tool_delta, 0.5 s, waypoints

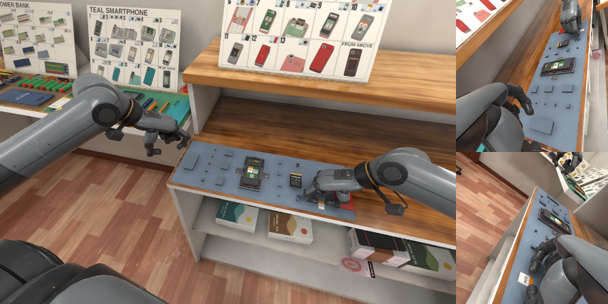R 263 507 302, 0 100 0, -90 0 43, 6, tips 17 31 108, 25 62 109, 6 44 75, -13 40 67. L -165 398 402, -1 100 0, -86 -1 -52, 25, tips 17 -18 108, 27 -75 109, 6 -44 75, -13 -40 67. Base. Camera 507, 0 71 70, 100 0 0

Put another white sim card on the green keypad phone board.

R500500502500500500497t501501500i500498500m500500500r500500500 L500500500t500500500i500500500m500500500r500500500 B500500500
